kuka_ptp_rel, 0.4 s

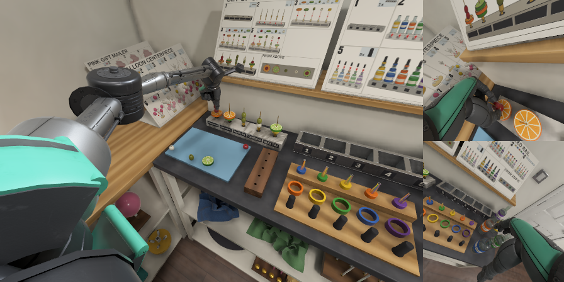R joints 71 56 -41 132 61 -103 58, 442 -176 281, 0 0 -100, 100 0 0, 96, tips 15 -12 123, 21 106 124, 4 106 125, -13 107 122, -28 104 102. L joints 95 52 -101 52 62 -59 72, 655 534 101, 6 -4 -100, -53 -85 0, 9, tips 15 -29 125, 15 -62 126, 6 -44 68, -10 -41 61, -21 -40 55. Torso joints 236. Base. Head 41 35. Camera 125 58 515, 53 53 -66, 65 -76 -9

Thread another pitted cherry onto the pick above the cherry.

L: PTP_REL {A1 -0.04, A2 -0.06, A3 0.03, A4 -0.12, A5 0.03, A6 0.02, A7 -0.06}
L: GRIP(14.7)
L: SET_thumb({thumb_x 0.7, thumb_y 4.7, thumb_z 0.2})
L: SET_index({index_x -0.1, index_y -4.7, index_z 0.2})
